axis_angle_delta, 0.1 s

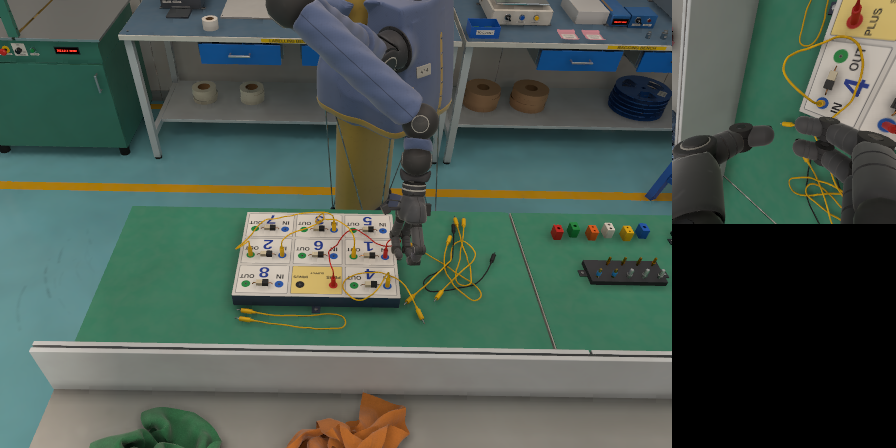R 637 -725 164, 31 -37 -88, -76 46 -46, 22, tips 0 -23 159, 15 22 160, -15 22 160. Base. Camera 1166 -1551 1194, -50 53 -68, 71 70 2

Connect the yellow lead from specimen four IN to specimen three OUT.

position: 2.6 -0.3 0.0; rotation: 0.44 -0.31 -0.84 21.7; gripper: 2.3; thumb: 0.0 0.0 0.0; index: 0.0 0.0 0.0; middle: 0.0 0.0 0.1
base: 0.0 0.0 0.0
